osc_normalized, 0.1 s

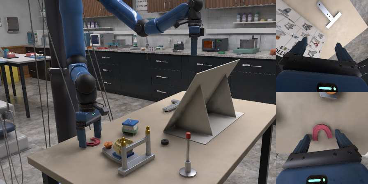R 239 -483 15, 0 0 -100, -25 -97 0, 85. L 624 -39 301, 0 0 -100, 0 100 0, 94. Base. Camera 631 -1333 439, -22 94 -25, 98 21 -4

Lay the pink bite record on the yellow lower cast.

[-0.002, 0.000, -0.001, 0.000, 0.000, 0.000, 0.04, 0.000, 0.000, 0.000, 0.000, 0.000, 0.000, -1.00, 0.000, 0.000, 0.000]
